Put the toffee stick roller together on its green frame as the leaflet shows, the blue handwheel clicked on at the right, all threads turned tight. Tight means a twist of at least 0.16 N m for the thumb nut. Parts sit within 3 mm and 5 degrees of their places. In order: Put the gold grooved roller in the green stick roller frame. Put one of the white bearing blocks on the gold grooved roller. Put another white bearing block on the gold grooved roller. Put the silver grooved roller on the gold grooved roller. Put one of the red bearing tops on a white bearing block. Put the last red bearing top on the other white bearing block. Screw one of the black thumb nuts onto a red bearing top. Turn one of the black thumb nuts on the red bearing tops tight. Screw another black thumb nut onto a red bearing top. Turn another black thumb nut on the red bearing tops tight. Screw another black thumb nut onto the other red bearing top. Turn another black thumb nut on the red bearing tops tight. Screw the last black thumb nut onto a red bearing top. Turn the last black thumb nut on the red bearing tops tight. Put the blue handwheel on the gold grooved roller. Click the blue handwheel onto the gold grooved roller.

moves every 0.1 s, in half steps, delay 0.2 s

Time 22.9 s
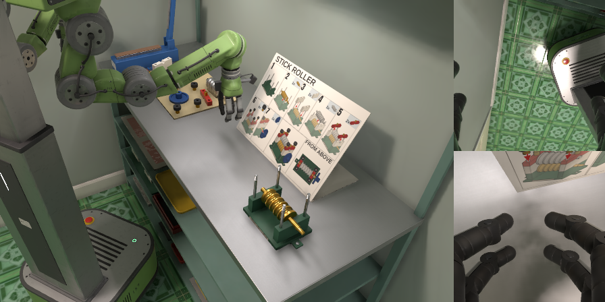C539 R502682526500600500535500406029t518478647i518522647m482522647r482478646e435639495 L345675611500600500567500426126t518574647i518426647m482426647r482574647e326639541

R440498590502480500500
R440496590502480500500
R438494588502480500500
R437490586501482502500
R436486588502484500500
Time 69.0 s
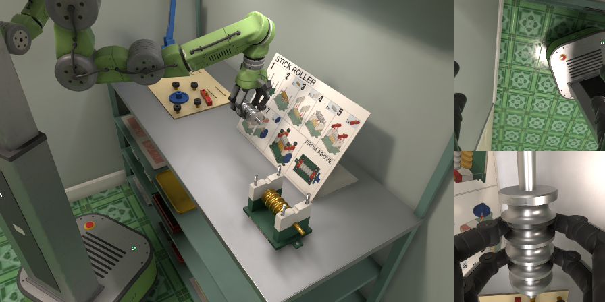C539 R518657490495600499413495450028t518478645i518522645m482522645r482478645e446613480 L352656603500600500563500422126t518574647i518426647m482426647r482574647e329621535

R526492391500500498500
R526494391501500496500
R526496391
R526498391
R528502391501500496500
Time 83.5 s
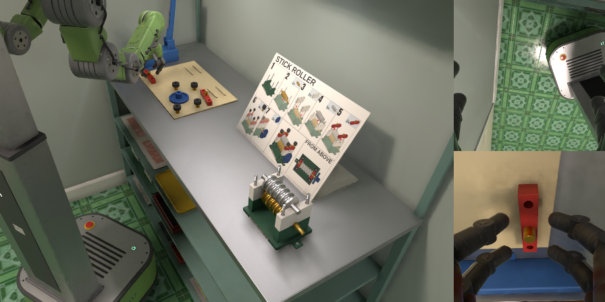C539 R419688614482593531413499450036t519474647i518526647m482526646r482474646e418636518 L352656604500600500563500422126t518574647i518426647m482426647r482574647e329621535

R500510498
hold
hold
hold
Rt500505500i500494500m500496500r500505500
hold
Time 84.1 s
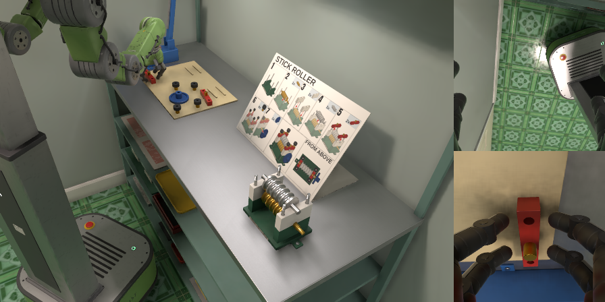C539 R419693614482593531413500450036t519474647i518526647m482526646r482474646e418637518 L352656604500600500563500422126t518574647i518426647m482426647r482574647e329621535

Rt500505500m500496500
Rt500505500i500494499m500496500r500505500
Rt500505500i500494499m500496500r500504500
Rt500505500i500494500m500496500r500504500
Rt500505500i500495500m500496500r500505500
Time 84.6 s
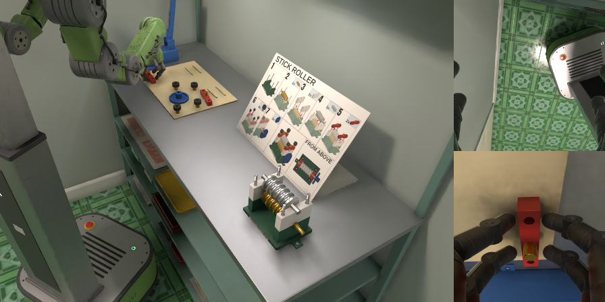C539 R419693614482593531413500450022t519481647i518519647m482521646r482480646e418637518 L352656604500600500563500422126t518574647i518426647m482426647r482574647e329621535

Rt499500500i500501500m500496500
Rm500496500r500505500
Rt500500499m500496500r500505500
Rm500496500r500505500
Rm500495500r500500501
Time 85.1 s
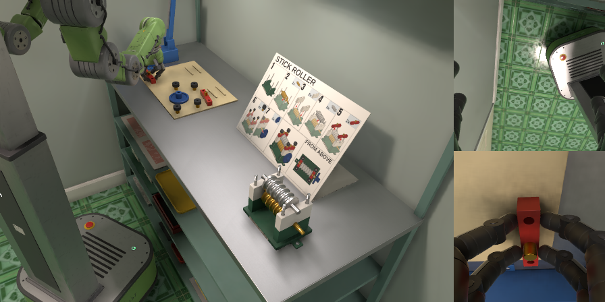C539 R420693614482593531413500450019t518483647i518518647m482516646r482485646e418637518 L352656604500600500563500422126t518574647i518426647m482426647r482574647e329621535

Rt500507497i500489496m500490496r500510495
Rt500521491i500470486m500472485r500529484
Rt500532482i500457472m500458470r500543469
Rt500533480i500455468m500456466r500545465
R500494498
R500486498
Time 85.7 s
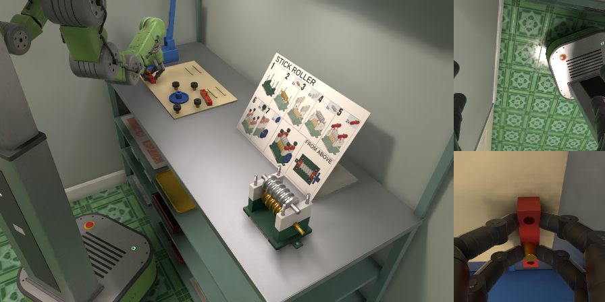C539 R419693614482593531413500450013t519486646i518515646m482512646r482489646e418637518 L352656604500600500563500422126t518574647i518426647m482426647r482574647e329621535

R500474498
R499462498
R499454498
R499448498
R500458498
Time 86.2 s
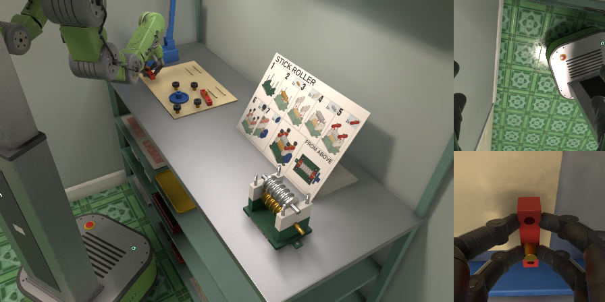C539 R419687614482593531413500450013t519486645i518515646m482512646r482489646e418636518 L352656604500600500563500422126t518574647i518426647m482426647r482574647e329621535

R500478498
hold
hold
hold
R515488481
R532480460
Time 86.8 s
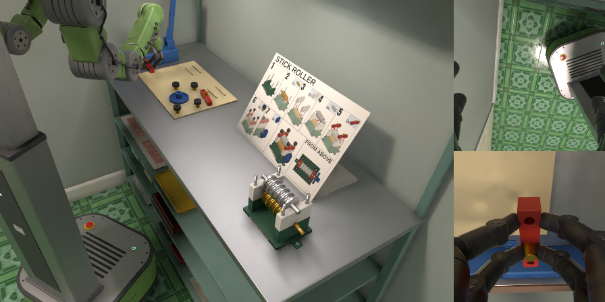C539 R419680614482593531413500450013t519486645i518515646m482512646r482489646e418635519 L352656604500600500563500422126t518574647i518426647m482426647r482574647e329621535

R551478440e513504454 Le501502502
R563484425
R569488416
R572492414500500500500
R573492417
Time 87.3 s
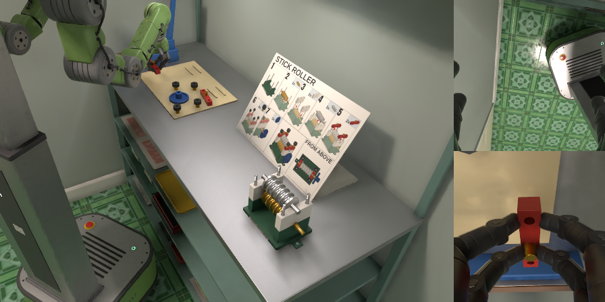C539 R429676602482593532413500450013t519486645i518515646m482512646r482489646e420636510 L352656604500600500563500422126t518574647i518426647m482426647r482574647e329621535

R571492416
R571494416498502500500
R571494416
R572492414
R572492414498502500500
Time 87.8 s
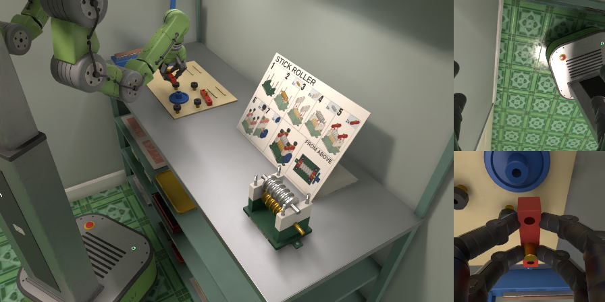C539 R448675580482593532413500451013t519486645i518515646m482512646r482489646e423638496 L352656604500600500563500422126t518574647i518426647m482426647r482574647e329621535

R570492414498504500500
R570492414
R570492414500504498500
R568492413500506498500
R566490411498506500500
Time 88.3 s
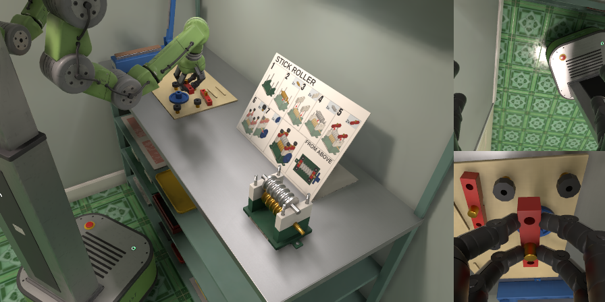C539 R467673558482593532412500453013t519486645i518515646m482512646r482489646e424637487 L352656604500600500563500422126t518574647i518426647m482426647r482574647e329621535

R564488410498506500500
R560488410498508500500
R559486407498510500500
R556484404498510500500
R552484403498512500500
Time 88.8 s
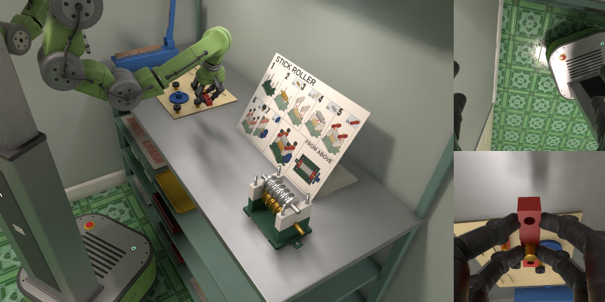C539 R484670534485593534409500458013t519486645i518515646m482512646r482489646e427634482 L352656604500600500563500422126t518574647i518426647m482426647r482574647e329621535

R550484401498514500500
R546482400498514500500
R542482399498516500500
R540482399498518500500
R539482398498520500500
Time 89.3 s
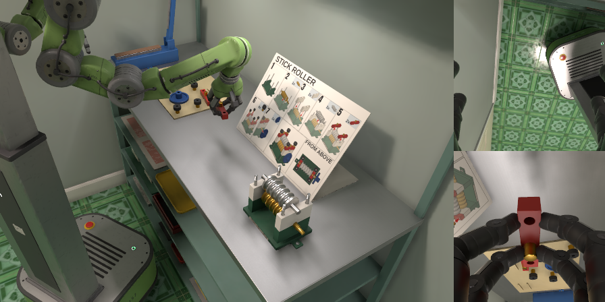C539 R499666509488593535405500469013t519486645i518515646m482512646r482489646e432629477 L352656603500600500563500422126t518574647i518426647m482426647r482574647e329621536

R539480398499524498500
R539480398499526498500
R537480398498526500500
R537482398500528500500
R537482398500532500500
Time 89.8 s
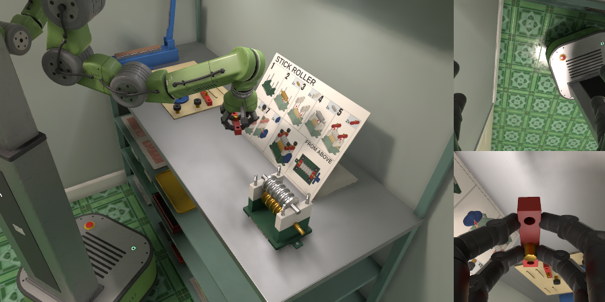C539 R510662482496593536401500489013t519486645i518515646m482512646r482489646e439624470 L352656603500600500563500422126t518574647i518426647m482426647r482574647e329621536

R537480398498534500500
R536480400498536500500e530484460 Le500502500
R536480402498540500500
R536480400498542500500
R536480400498546500500i500455468m500456466r500544467
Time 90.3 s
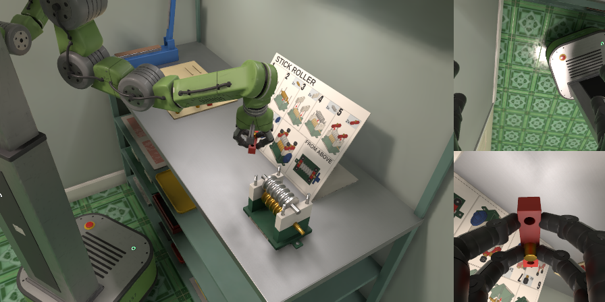C539 R520658455506593536402499518013t519486645i518515646m482512646r482489646e448620460 L352656603500600500563500422126t518574647i518426647m482426647r482574647e329621536

R534482401499550498500
R536482402499552498500
R536482402498554500500
R535486404498556500500
R534492409499554498500
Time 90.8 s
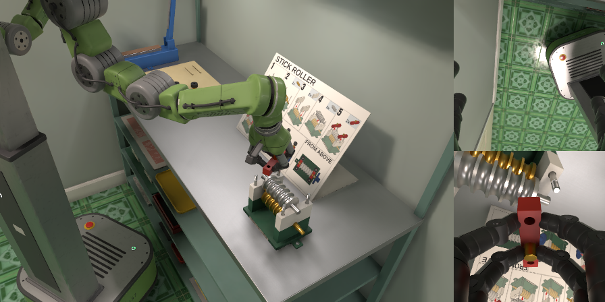C539 R531653428520593530418499558013t519486645i518515646m482512646r482489646e455618447 L352656603500600500563500422126t518574647i518426647m482426647r482574647e329621536

R525504430499540498500
R515514454499526498500
R507512481
R501504496499504498500
R500498502
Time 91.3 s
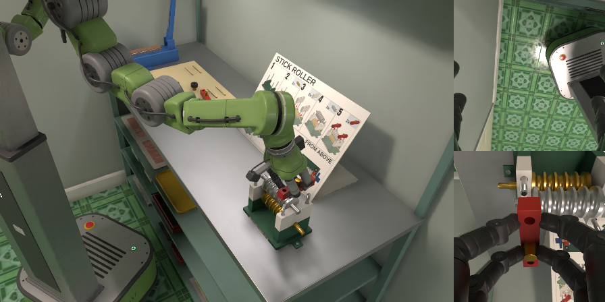C539 R539654407530593520447498585013t519486645i518515646m482512646r482489646e460616438 L352656603500600500563500422126t518574647i518426647m482426647r482574647e329621536

hold
R498500501
R500512502
R501522504
R501524504
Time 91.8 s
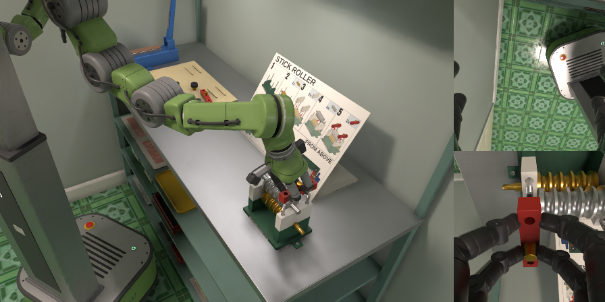C539 R539655406531593519449499586013t519486645i518515646m482512646r482489646e460617438 L352656603500600500563500422126t518574647i518426647m482426647r482574647e329621536

R498520501
R498518500
R496522499
R496522501
R498518500
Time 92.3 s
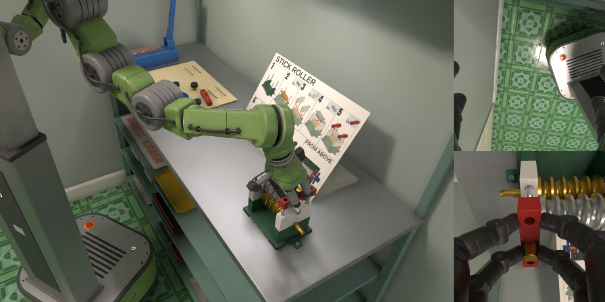C539 R540661407531593519449499586013t519486645i518515646m482512646r482489646e460619439 L352656603500600500563500422126t518574647i518426647m482426647r482574647e329621536

R498510500
hold
hold
hold
hold
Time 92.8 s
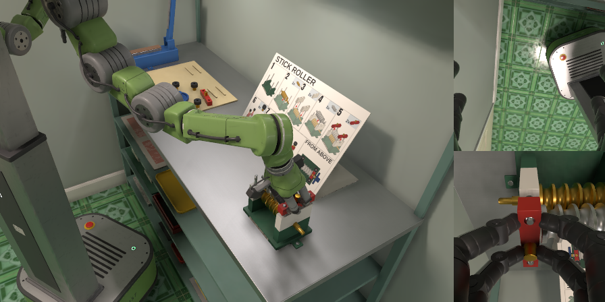C539 R540665407531593519449499586013t519486645i518515646m482512646r482489646e459621439 L352656603500600500563500422126t518574647i518426647m482426647r482574647e329621536

R498498501
R496498501
hold
R496496501
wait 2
R498504501
R498508501
R498506501
hold
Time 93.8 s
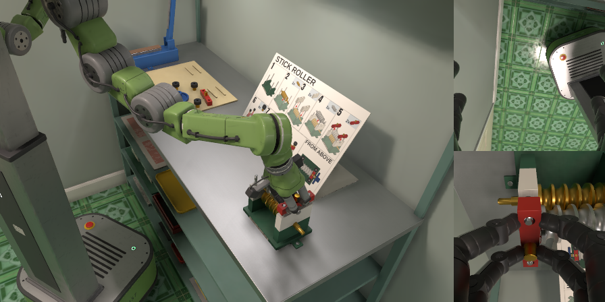C539 R540665407531593519449500586013t519486645i518515646m482512646r482489646e459621440 L352656603500600500563500422126t518574647i518426647m482426647r482574647e329621536

hold
hold
Rt500495499i500491495m500492495r500508495
Rt500481499i500509498m500508498r500492498
Rt500482498i500508498r500492498
Rt500483499i500509498m500509498r500491498
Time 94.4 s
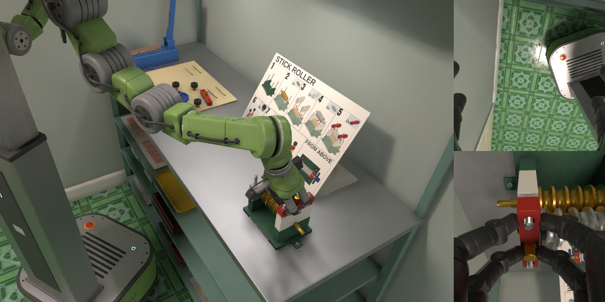C539 R540667407531593519449500586015t519483645i518514645m482512645r482487646e459622440 L352656603500600500563500422126t518574647i518426647m482426647r482574647e329621536

R496498499t500501501i500510501m500512501r500488501
Rt500507502i500504502m500507502r500493502
Rt500509502i500501503m500504503r500497502
Rm500500502
R498498500t500502501r500501501
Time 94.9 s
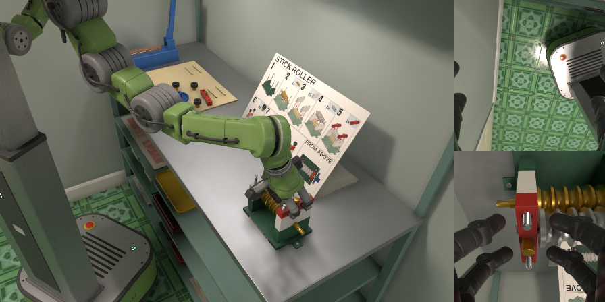C539 R539667407531593519449500586038t519472645i518527645m482525645r482474645e459622440 L352656603500600500563500422126t518574647i518426647m482426647r482574647e329621536

Ri500499501
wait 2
R498474510500502500500t500498500i500501500m500501500r500499500
R498452524500506500500
R499450555500512500500
R500462586500520500500
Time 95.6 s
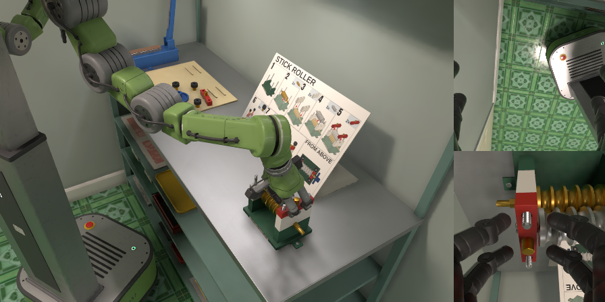C539 R539665408531593519449499586033t519475646i518525647m482525646r482475646e459621440 L352656603500600500563500422126t518574647i518426647m482426647r482574647e329621536

R500476605500524500500
R500486611500528500500
R502492612501528502500
R503494610502528500500
R501496609502528500500
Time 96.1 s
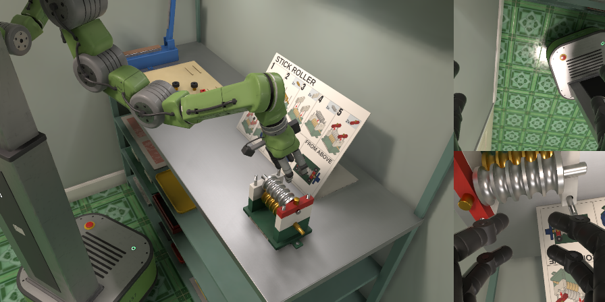C539 R540656430535593512466501594036t519474646i518526647m482526646r482474646e455627453 L352656603500600500563500422126t518574647i518426647m482426647r482574647e329621536

R499496609502528500500
R497496610500528500500
R492498611500530500500
R486498610502530500500
R481500606502528500500
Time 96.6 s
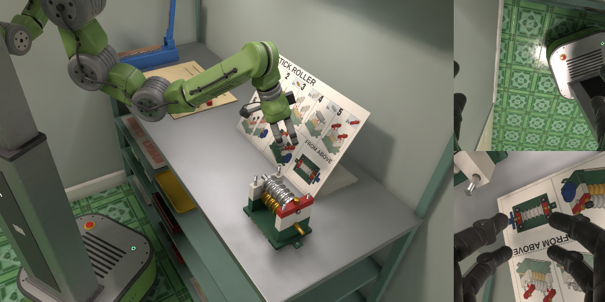C539 R541655459536593502493500600036t519474646i518526647m482526646r482474646e451633468 L352656603500600500563500422126t518574647i518426647m482426647r482574647e329621536

R473502605500528500500
R465504605500528500500
R458506601502528500500
R452508598502528500500
R447510594502528500500
